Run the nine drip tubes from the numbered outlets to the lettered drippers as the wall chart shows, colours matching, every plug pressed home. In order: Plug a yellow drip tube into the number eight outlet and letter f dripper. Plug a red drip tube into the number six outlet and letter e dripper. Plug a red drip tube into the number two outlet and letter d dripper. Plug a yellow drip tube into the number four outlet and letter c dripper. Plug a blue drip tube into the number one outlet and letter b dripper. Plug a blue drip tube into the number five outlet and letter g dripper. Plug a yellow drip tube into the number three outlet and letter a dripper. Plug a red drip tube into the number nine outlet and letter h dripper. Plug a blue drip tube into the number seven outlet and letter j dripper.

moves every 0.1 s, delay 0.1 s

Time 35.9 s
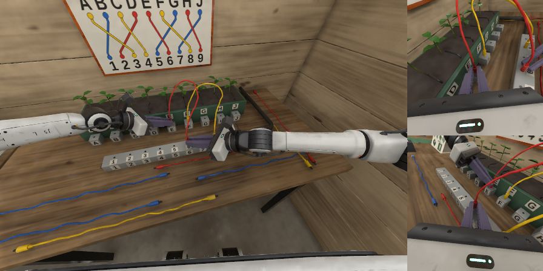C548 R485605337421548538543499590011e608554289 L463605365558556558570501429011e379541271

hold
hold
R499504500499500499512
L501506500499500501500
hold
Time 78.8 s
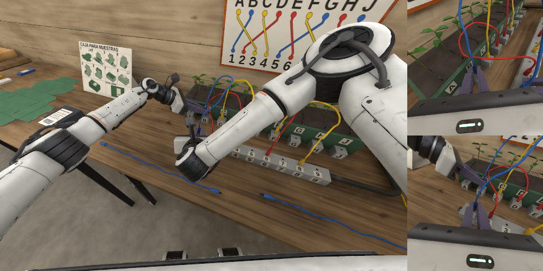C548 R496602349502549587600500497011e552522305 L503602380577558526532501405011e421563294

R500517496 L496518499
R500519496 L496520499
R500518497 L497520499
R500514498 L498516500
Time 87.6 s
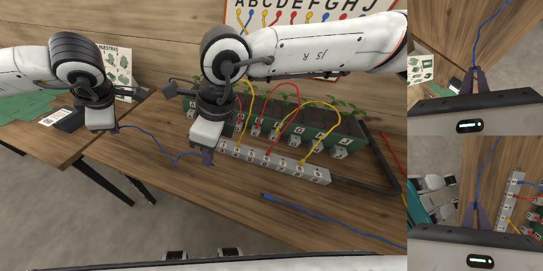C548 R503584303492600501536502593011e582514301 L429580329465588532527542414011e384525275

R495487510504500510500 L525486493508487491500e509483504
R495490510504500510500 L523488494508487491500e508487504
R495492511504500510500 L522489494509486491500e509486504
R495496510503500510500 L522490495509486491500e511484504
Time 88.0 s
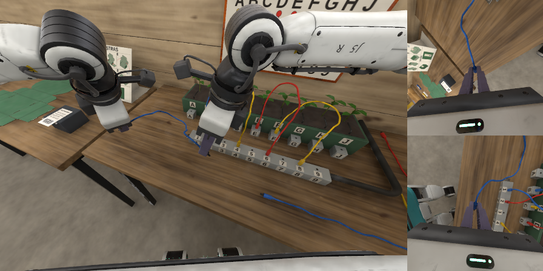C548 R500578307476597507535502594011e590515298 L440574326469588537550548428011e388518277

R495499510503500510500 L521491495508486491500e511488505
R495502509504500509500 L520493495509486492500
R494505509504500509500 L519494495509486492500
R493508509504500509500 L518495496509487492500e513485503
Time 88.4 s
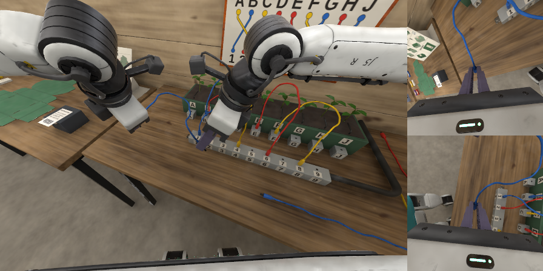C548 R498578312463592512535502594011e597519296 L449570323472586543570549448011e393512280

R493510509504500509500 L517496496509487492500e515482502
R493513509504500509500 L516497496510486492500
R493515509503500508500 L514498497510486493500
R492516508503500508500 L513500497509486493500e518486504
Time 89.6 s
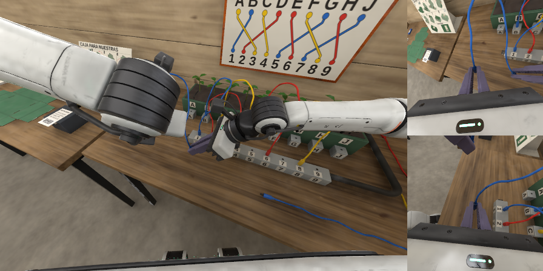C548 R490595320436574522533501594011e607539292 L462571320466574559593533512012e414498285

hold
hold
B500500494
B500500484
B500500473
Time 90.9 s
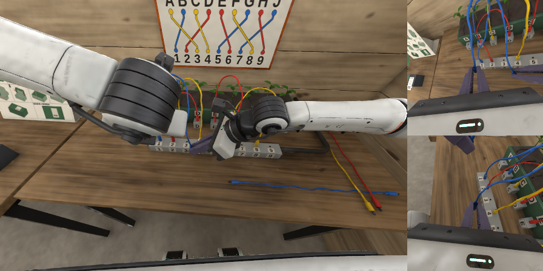C548 R491595320436574522533501594011e607539292 L463571320466574558593533512011e414498285

R500500500 L500500500500501500500 B500500427
B500500431
B500500437
B500500444
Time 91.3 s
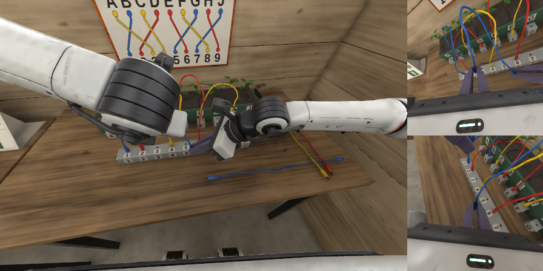C548 R491595320436574522533501594011e607539292 L463571320466574558593534511011e414498285

B500500452
B500500462
R499500500 B500500473
L499500500 B500500485
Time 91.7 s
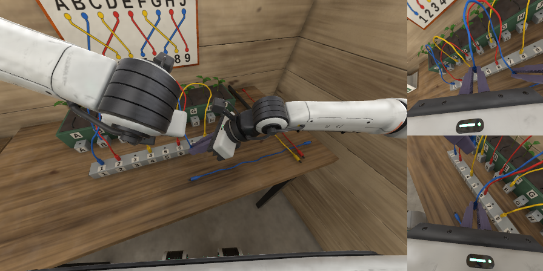C548 R491595320436574522533501594011e607539292 L463571320466574558593534511011e414498285

R499500500
R499500500 L499500500
hold
hold
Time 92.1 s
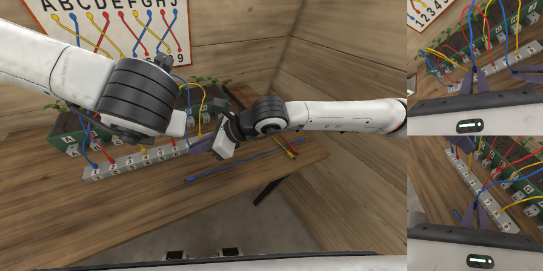C548 R490595320437574522533501594011e607540292 L462571320466574559594534511011e414498285

hold
hold
hold
hold
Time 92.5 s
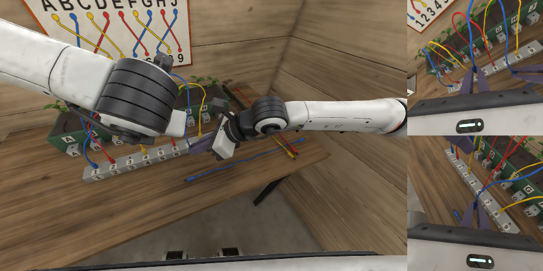C548 R490595320437574522533501594011e607539292 L462571320466574559594534511011e413498285

hold
hold
hold
hold
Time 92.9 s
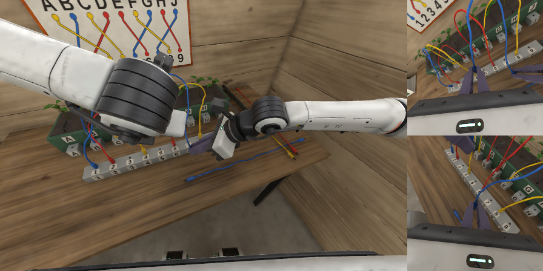C548 R490595320437574522533501594011e607539292 L462571320466574559594534511011e413498285

hold
hold
hold
hold
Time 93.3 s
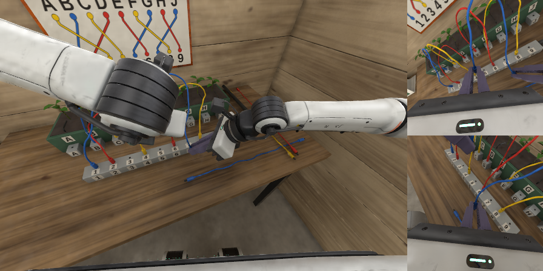C548 R490595320437574522533501594011e607539292 L462571320466574559594534511011e413498285

hold
hold
hold
R502483500500501504500 L500496500502498498500
R504465499499503508500 L499490500503496495500
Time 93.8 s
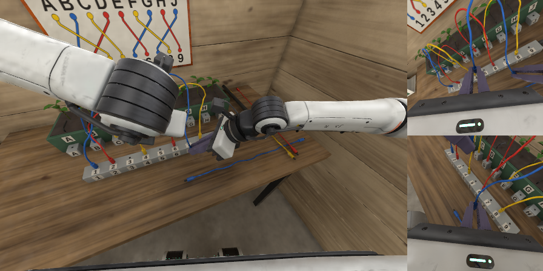C548 R490595320437574522533501594011e607539292 L462571320466574559594534511011e413498285

R507455499499503508500 L499484500504496495500
R509450502499502508500 L498480500504496496500
R512448505500501507500e516484484 L497477501503496496500
R514448507500501506500e513483485 L497477502503496496500
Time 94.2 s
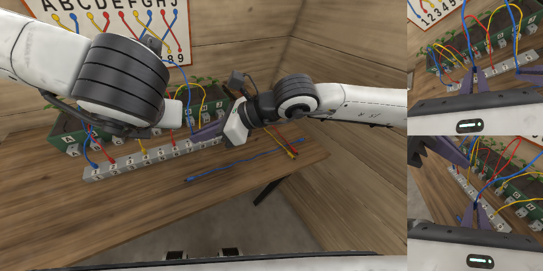C548 R493577320429566524537506593011e614535286 L462564320468573561595526518011e411496283

R514450510500502505500 L497478503503496497500
R515451514501501505500 L497479504504496497500e497486487
R516453520501501504500 L496480504504496497500e497481484
R515456525501501504500 L496482504503495497500e497487487
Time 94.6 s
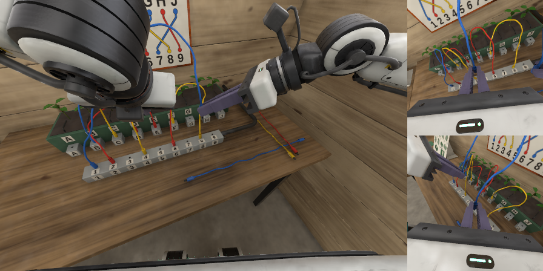C548 R500554325424560526538508592011e619529280 L461554321468572562595520525011e408492278

R512463533502500504500 L496488506503494496500
R509473541502500504500 L496495507505494496500
R502492546502500504500 L497506508505495497500
R493510547503500503500 L498516508504495497500
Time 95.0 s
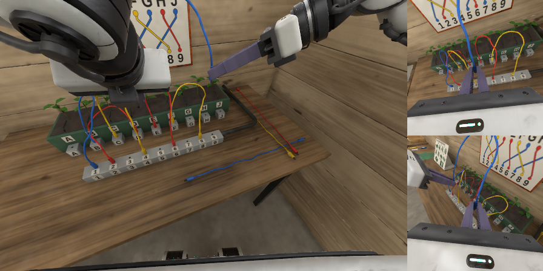C548 R506537339421555527538509592011e617527282 L459549324467570564593512534011e407489274

R487524543503500502500 L499524507503495497500
R483534537503500501500 L500528505503496498500
R481541530503500500500 L500530504503496498500
R481544525503500500500 L501532504503496498500
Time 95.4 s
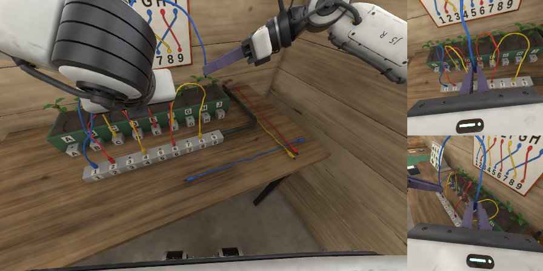C548 R501546357419551528536507593011e609533291 L458558327465567565591507542011e410492279

R480546522503500500500e483519511 L501533503502497499500e512512515
R480547519502499500500e482519511 L501533502502498499500e512512514
R481548515502499500500 L501534502502497499500
R483550512502499499500 L501536502502497499500
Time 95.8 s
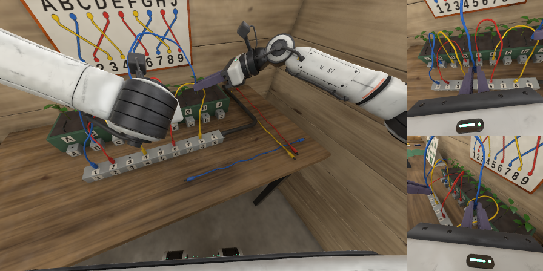C548 R492565368418550528535504594011e600542296 L458573328463566566588503547011e415498286

R485551510502499499500 L501537502501498499500
R487549508502499500500 L501538501501498499500
R491543506502500500500 L500534500501498499500e512519511
R495534503 L501527500
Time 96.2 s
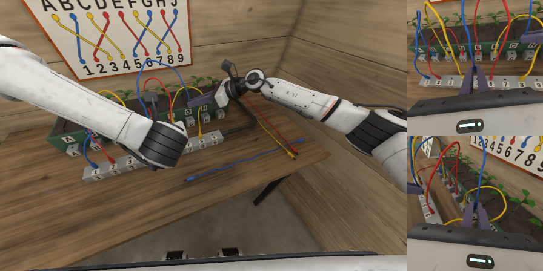C548 R484590373418550528532501595011e590557299 L459592329461564566586501551011e422510294

R498519500 L501515500
R500507500 L500506500
hold
hold
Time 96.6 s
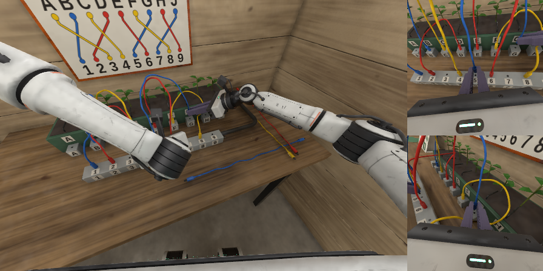C548 R484597373418550529533500594011e589559298 L459597329461564566586500551011e423513295

hold
hold
hold
hold
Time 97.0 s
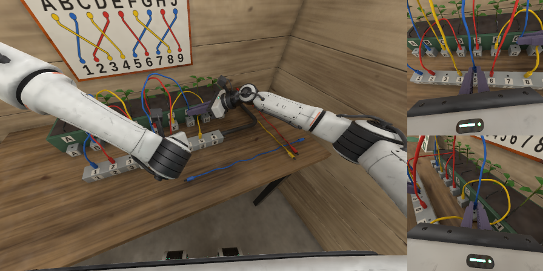C548 R484597373418550528533500594011e589559298 L459597329461564566586500551011e423513295

hold
hold
hold
hold
R500504501 L499505499
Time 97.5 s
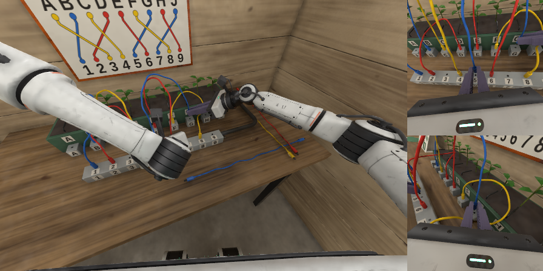C548 R484597373418550528533500594011e589559298 L459597329461564566586500551011e423513295

R501508502 L498510498
R501511502 L498511498
R501511501 L500511499
R501512500 L501513499
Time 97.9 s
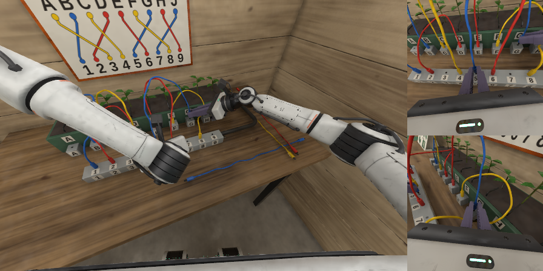C548 R484601374418550528533500594011e588561298 L458601329461564566586500551011e424515296

R502515500 L501515499
R503518499500500499500 L501517497499500499500
R504520499 L502519497
R503520499 L501516498
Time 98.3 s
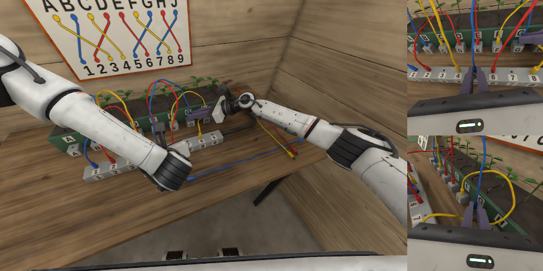C548 R484603374417547529533499594011e588564298 L458605329460561568586499552011e426519298

R501518500 L501515499
R500514500 L500510499
R500505500 L500505500
R501504500 L500504500
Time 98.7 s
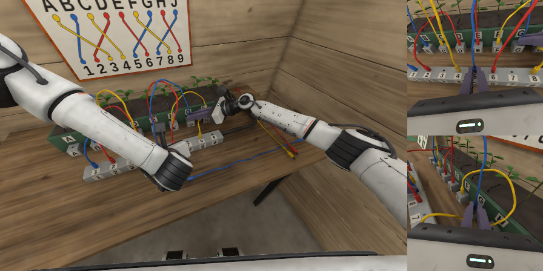C548 R484604374417548529533499594011e587565297 L458605329460562567586500552011e426520298

hold
hold
R501503500499500499512 L500503499499500499512
hold
hold
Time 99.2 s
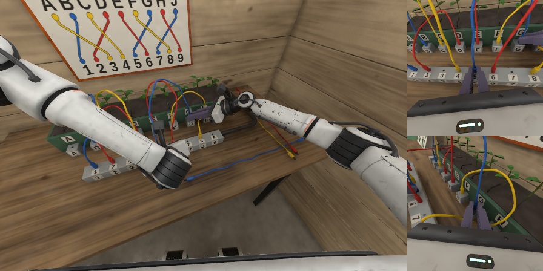C548 R484604374418549529533500594011e588564298 L458605329460563566586499552011e425519298

hold
L500501501
hold
R506497499 L503496497e502494500
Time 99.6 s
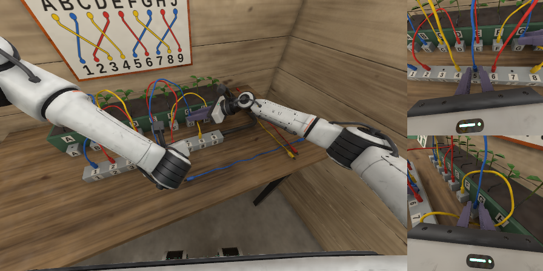C548 R484604374418550528533500595023e588564298 L458605328461564566586500552023e425519298

R516489496 L507486489499500500500e505490499
R518474493498499500500 L510481484497503501500e503486497
R513460494495498501500 L509484486494508502500
R507451496492497501500 L506488491491511503500
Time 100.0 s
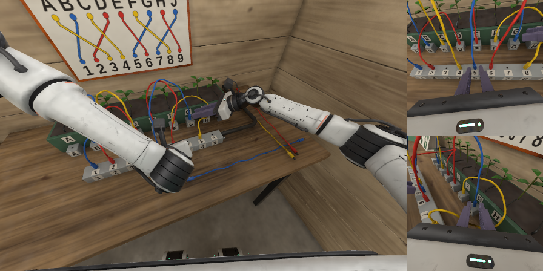C548 R490597372418550527532502595023e593560296 L461600323463566565588502548023e426515297

R505448496491496500500 L505490494490512503500
R505447495492497499500 L506492496490512502500
R506447494492497499500 L507493497491512501500
R508448493492497498500 L507494498491512500500
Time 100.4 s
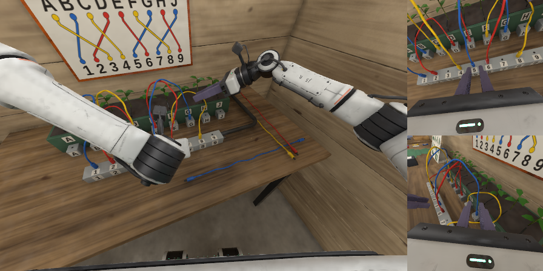C548 R493573370417553516528514595023e594549299 L464595321472574561595511530023e420509293

R509449492492497498500 L507495499491511500500
R512450490492498497500 L507495500492512500500
R516451489492498495500 L508495501492513499500
R521453487491498494500 L508496501492513498500e481496489
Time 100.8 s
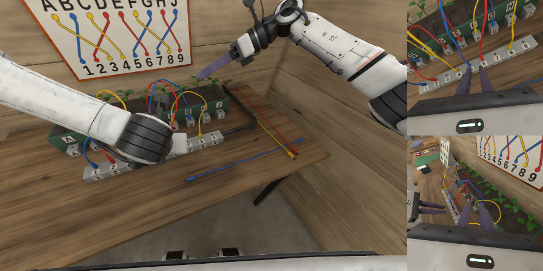C548 R498551366419558507525525593023e592535301 L468593320483582555598514510023e412507289

R526457485491498493500 L508497502492514497500
R532463482491498492500 L509497503493516497500
R538470480490499490500 L509497504493516496500
R544481479490500488500 L509499504494516495500
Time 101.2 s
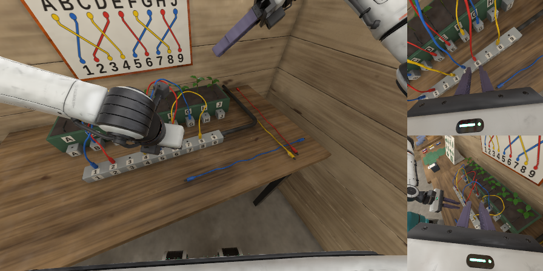C548 R511532358426567496526535590023e589521300 L471591322498588547599510486023e403506284

R549493478490500487500e507479491 L508499503495517494500
R552506478490501486500 L507500502496517494500
R552516478491502485500 L506500501497515495500
R550524480491502485500 L505500499498514495500
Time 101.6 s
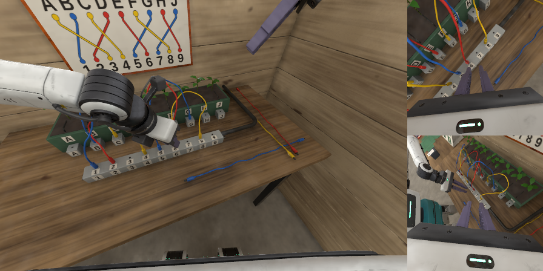C548 R533530349440579486536541584023e593512296 L475591323516591538592499462023e394511280

R547530482492502485500 L505500497499514494500
R544536483492503485500e521505489 L504501496500513494500
R542539484492503486500e521502486 L503501495501512495500
R540540486493504486500e518500487 L503501493501512495500
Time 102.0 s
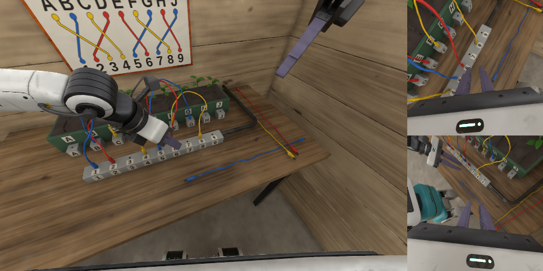C548 R555546340460589477550542576023e605514289 L477591321533589532581491442023e386517274

R537541487493504485500e516504489 L503501491502512495500e487509487
R534544487493505485500e513509493 L502501490502512495500e487508487
R532546488493505485500 L502501489503512495500e487509487
R530546490493506484500 L502502488504512495500
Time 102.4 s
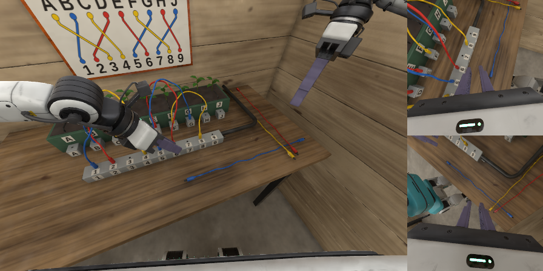C548 R571566334479593470564536567023e611518286 L478591317545585528567488427023e380521269

R527545491494507484500 L502502486504511495500
R523544492494507484500 L502501485504511495500
R520541493493507484500 L502501486505512496500
R516538494494508484500 L502502486506511496500
